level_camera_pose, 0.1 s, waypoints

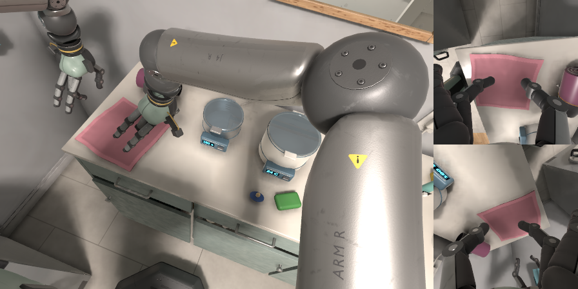R -121 532 396, -21 96 15, -74 -6 -67, 50, tips 0 -39 145, 23 103 129, 0 29 146, -23 103 129. L -353 565 545, -2 100 -2, 49 3 87, 45, tips 0 36 145, 23 -100 130, 0 -27 145, -23 -100 130. Camera 704, 8 84 54, 100 -10 0
R470633349479596515426494433050t500500500i500500500m500500500r500500500 L412641386498600498549503587045t500500500i500500500m500500500r500500500

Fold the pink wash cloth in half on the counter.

R464646356473595515441496419053t500503501i500499500m500504501r500499500 L412649386499600498549503587051t500499500i500498498m500493502r500498498
